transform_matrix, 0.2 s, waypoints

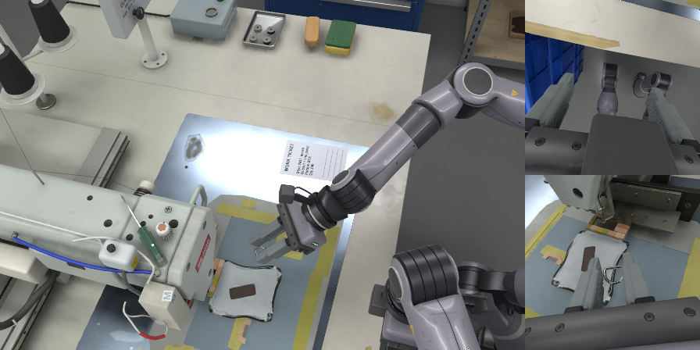R 647 79 69, 69 45 -57, 54 -84 -1, 27. L 398 195 173, 0 0 -100, 0 -100 0, 94. Camera 479 442 936, 20 -51 -84, -96 -28 -7
right matrix: 0.482 0.539 0.691 0.647 0.302 -0.843 0.446 0.079 0.822 -0.006 -0.569 0.069; gripper: 0.027
left matrix: 1.000 0.000 0.001 0.398 0.000 -1.000 0.000 0.195 0.001 0.000 -1.000 0.173; gripper: 0.094

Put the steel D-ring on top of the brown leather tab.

right matrix: 0.466 0.561 0.685 0.661 0.309 -0.828 0.468 0.128 0.829 -0.007 -0.559 0.061; gripper: 0.018
left matrix: 1.000 0.000 0.000 0.398 0.000 -1.000 0.000 0.195 0.000 0.000 -1.000 0.173
